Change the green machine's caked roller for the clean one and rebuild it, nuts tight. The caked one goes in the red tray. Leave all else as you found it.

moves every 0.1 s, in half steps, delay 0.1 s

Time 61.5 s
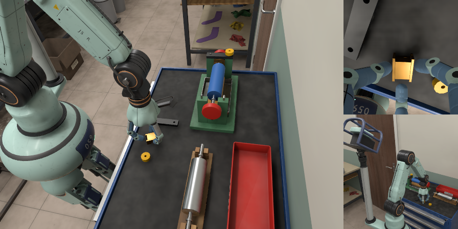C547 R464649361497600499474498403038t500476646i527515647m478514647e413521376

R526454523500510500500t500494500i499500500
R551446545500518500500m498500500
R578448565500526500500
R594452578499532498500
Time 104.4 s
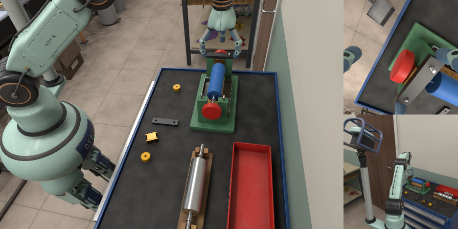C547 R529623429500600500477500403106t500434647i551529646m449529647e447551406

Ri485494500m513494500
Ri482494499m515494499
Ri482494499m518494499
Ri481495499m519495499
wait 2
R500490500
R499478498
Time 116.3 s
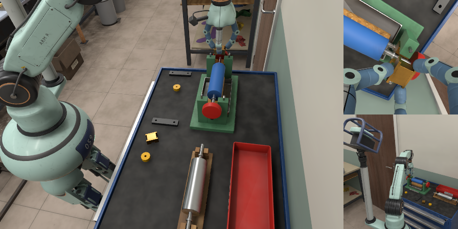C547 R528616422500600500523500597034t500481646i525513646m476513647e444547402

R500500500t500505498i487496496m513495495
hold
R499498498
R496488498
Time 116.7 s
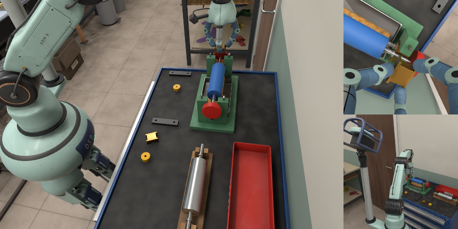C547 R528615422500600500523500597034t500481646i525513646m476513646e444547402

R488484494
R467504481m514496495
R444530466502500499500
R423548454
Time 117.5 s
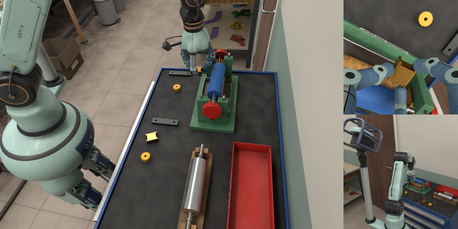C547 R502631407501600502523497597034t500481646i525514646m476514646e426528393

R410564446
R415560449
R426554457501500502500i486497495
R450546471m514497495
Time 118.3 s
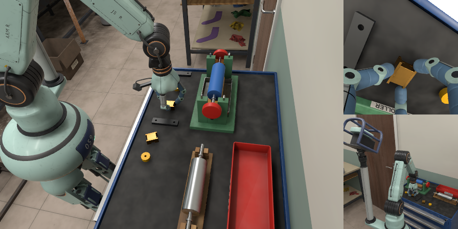C547 R480650394501600504523496597034t500481645i525514646m476514646e421525388

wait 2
Rt500502499i490498497m511498497
R500498500t500501500i496499499m504499499
R500496500t500499500i501501500m499501500
R500492500t500497500i503502500m497502500
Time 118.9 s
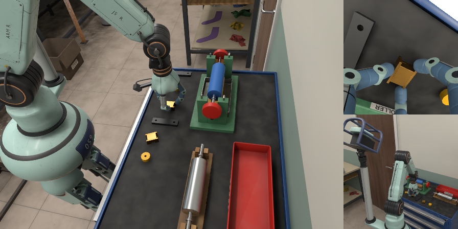C547 R480650394501600504523496597036t500481646i525514647m475514647e421525388

R500480500t500495500i504502500m496502500
R501464502500502500500t500479501i514509500m485508500
R506438501500508500500t500477501i514508500m486508500
R518412502500518500500t500481500i510506500m490506500
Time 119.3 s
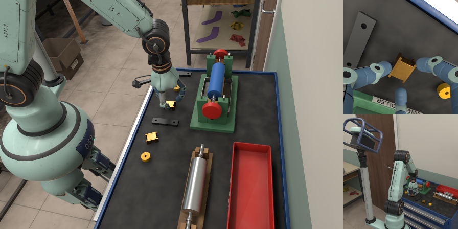C547 R480646394501600504524496597048t500473646i530517647m470517647e418523388

R548404503500548503500
R577412505498578504500
R597436505498598504500
R604458505498608504500
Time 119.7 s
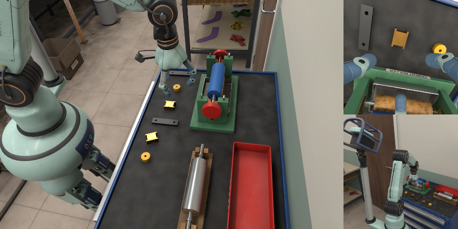C547 R493625395501600502563497577075t500455646i540523647m461523647e418523388

R608472504500612503500
R607478506498610501500
R594492505498596501500
R574506504498578501500
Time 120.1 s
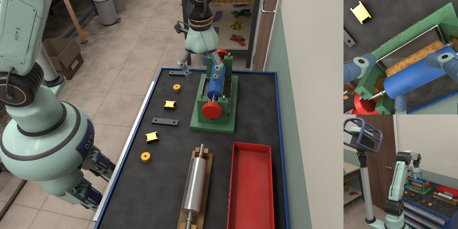C547 R513618396500600501599500515076t500454646i540523647m460523647e431531389

R546522502499546498500
R517530500499518498500
R503520500
hold
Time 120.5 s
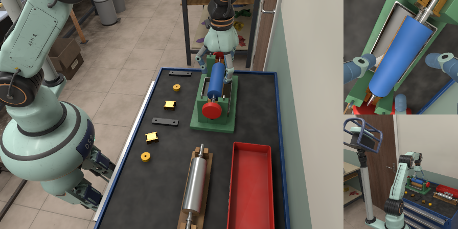C547 R524622396499600500597501477076t500454646i540523647m460523647e440540390

hold
hold
R500508500
R499520498
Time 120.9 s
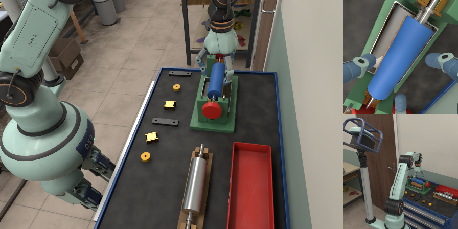C547 R524623396500600500597500477076t500454646i540523647m460523647e440540390

R499534498
R502544499
R502538499
R500524500
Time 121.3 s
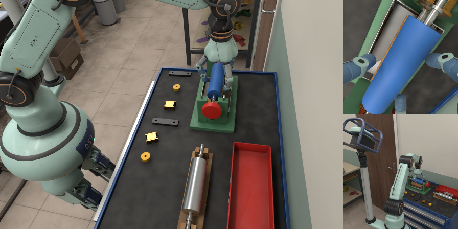C547 R524631396499600500597500477076t500454646i540523647m460523647e442542390

R500512500
R500504500
hold
hold
Rt500520500i484491500m516491500
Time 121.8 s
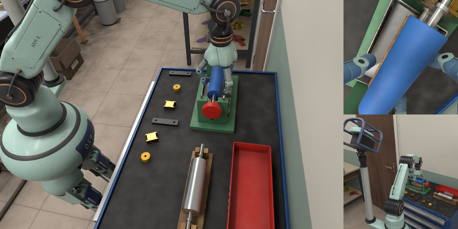C547 R524633396500600500597500477076t500454646i540523647m460523647e443543390

Rt500523501i485492501m515491501
Rt500523500i485492501m515491501
Rt500523498i485491500m515491500
Rt500527494i486489498m515489498
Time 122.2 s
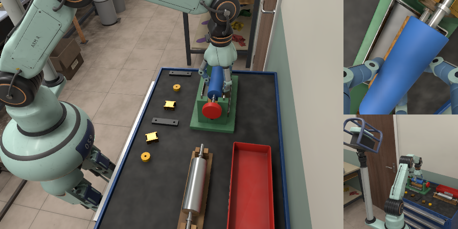C547 R524633396500600500597500477050t500468649i528518648m472518648e443543390

Rt500527493i486485497m514486497
Ri492486497m508486497
Ri496486498m503487498
Ri498487498m502487498
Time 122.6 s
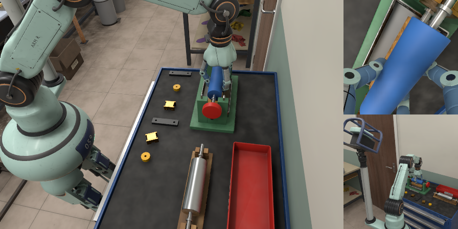C547 R523633396500600500597500477039t500471651i521517650m479517650e442543390

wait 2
R504488499
R504476499
R503456500
R500442500
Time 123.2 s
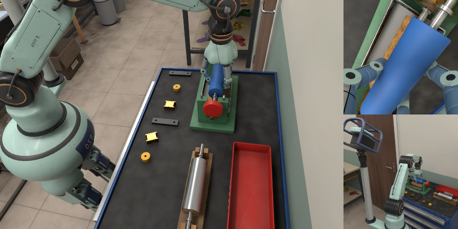C547 R524629396500600500597500477040t500471651i522518650m479518650e442542390

R497444500
R497460500
R500480500
hold
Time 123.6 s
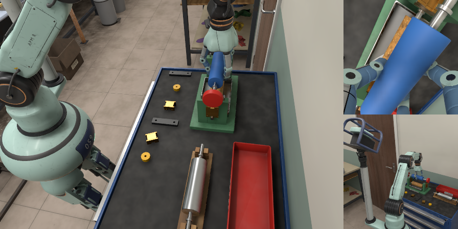C547 R524620396500600500597500477040t500472651i522518650m479518650e440540390

R500498500
hold
R499494498
R497484495
R490474485
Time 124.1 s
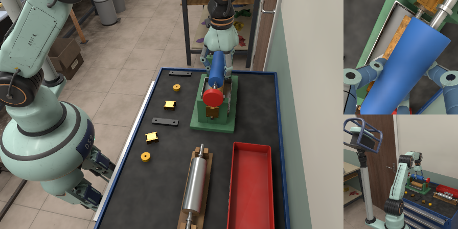C547 R524620396500600500597500477040t500472651i522518650m479518650e440540390

R467476457
R444486424
R428492401
R421496392
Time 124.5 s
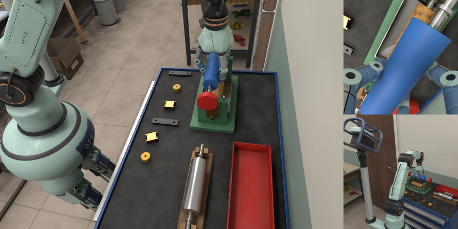C547 R515617384500600500597500477040t500472651i522518650m479518650e430531384

R420496390
R419496388
R421496387
R421498387
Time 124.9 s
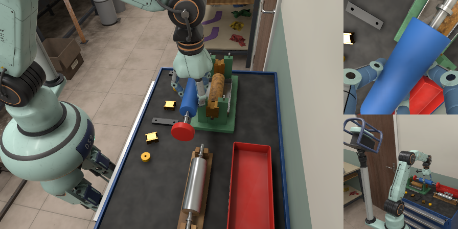C547 R498616360500600500597500477040t500472651i522518650m479518650e417523376

R420502390
R421512392
R434546410
R452584431
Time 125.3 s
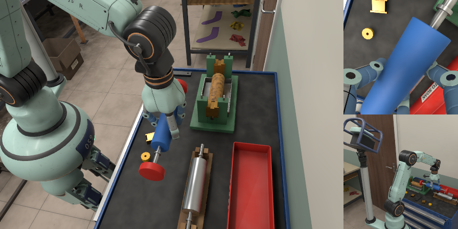C547 R482618338500600500597500477040t500472651i522518650m479518650e411520371

R474610460
R492618486
R500598500
R500568503
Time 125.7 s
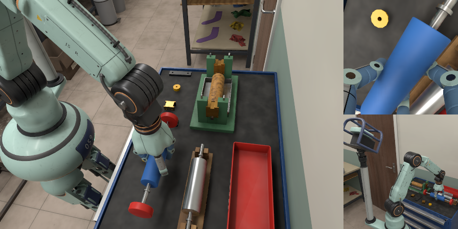C547 R475643329499600500597501477040t500472651i522518650m479518650e419527362

R500536503
R498518501
hold
hold
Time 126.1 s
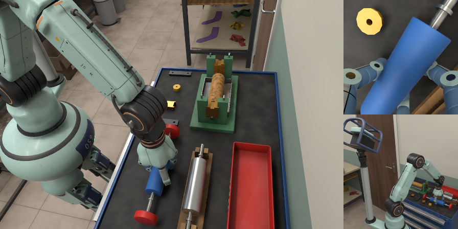C547 R475650329500600500597500477040t500472651i522518650m479518650e422529361

hold
R501502502t500518494i496494498m504494498
R503502500t500506499i499496500m501496500
Rt500499500i501500500m499500500
Rt500496500i504500500m497500500
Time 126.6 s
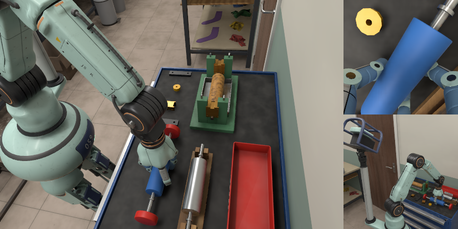C547 R476651329500600500597500477041t500472651i521519650m479519650e422529361

R500500500t500495499i505501499m495502499
Rt500489496i513503497m487503497
Rt500481494i519507496m481506496
Rt500485496i516505497m484505497
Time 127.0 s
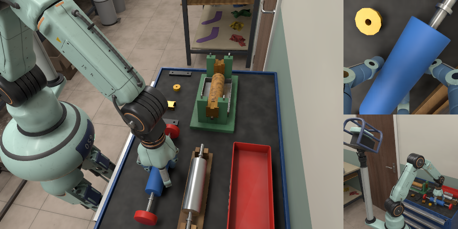C547 R476651329500600500597500477056t500463649i529520649m472521649e422529361

Rt500492499i509503499m490503499
Rt500499500i503500500
Rt500501500m499499500
Rm500499500
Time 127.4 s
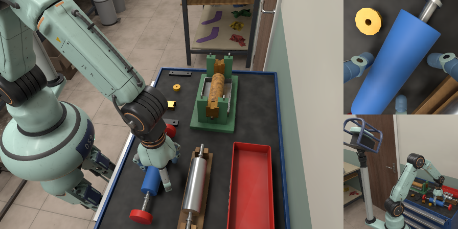C547 R476651329500600500597500477080t500452647i541524647m459524647e422529361

R502498499t500501500
hold
R502498499
R503498500t500501500
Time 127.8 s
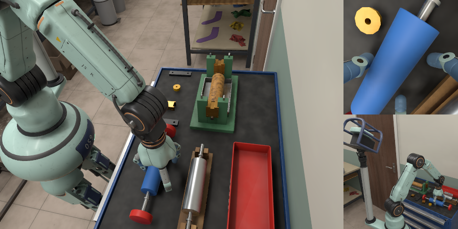C547 R476650329500600500597500477079t500452647i541524647m459524647e422529361

R503494500
R502482499
R502466499
R500436500
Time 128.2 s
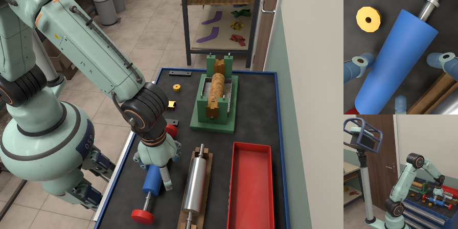C547 R476647329500600500597500477079t500453647i541524647m459524647e421528362

R500416500
R498440501
hold
hold
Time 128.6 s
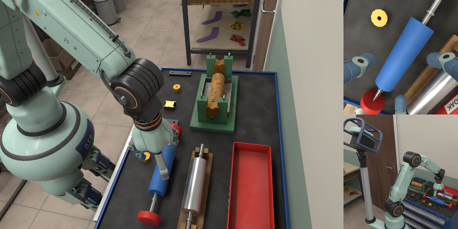C547 R476634329500600500597500477079t500453647i541524647m459524647e415524365

hold
hold
R500500500
hold
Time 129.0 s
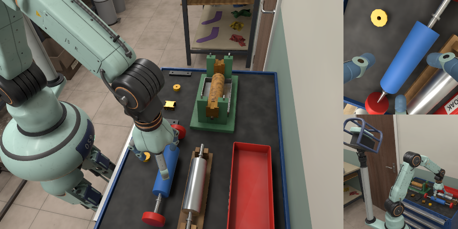C547 R476634329500600500597500477079t500453647i541524647m459524647e415524365

hold
hold
R501484502t500497500i502501500m498501500
R502466503
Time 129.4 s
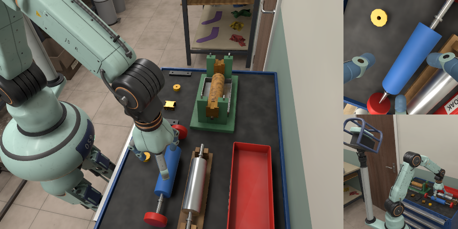C547 R476633329500600500597500477079t500453647i541524647m459524647e414523365

R511442519
R522428541
R537442574
R553466602
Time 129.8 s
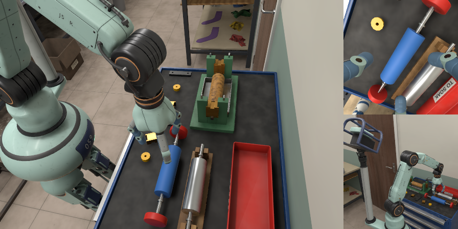C547 R481620338500600500597500477083t500450647i543525647m457525647e411520371

R560484617
R562494620
R562498620
R561498618
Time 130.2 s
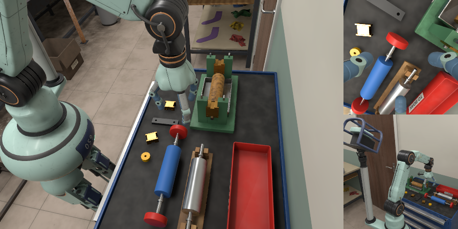C547 R494618363499600499597501477083t500450647i543525647m457525647e417522379

R564498622
R561498618
R562498620
R561498621
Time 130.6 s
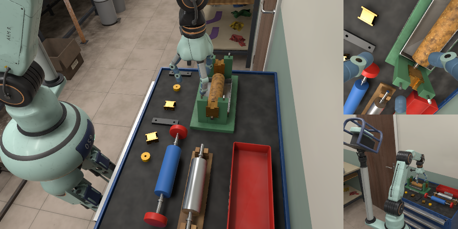C547 R506617387499600499597501477083t500450647i543525647m457525647e424526385

R558498618
R560498617
R556500607
R547506591
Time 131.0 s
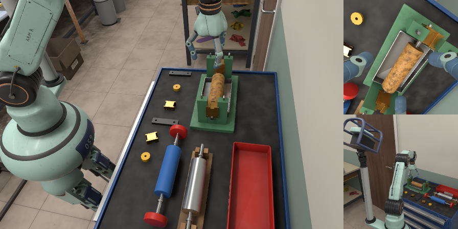C547 R519616412499600499597501477083t500450647i543525647m457525647e435536395

R529516555
R512524524
R505516507
R500506500
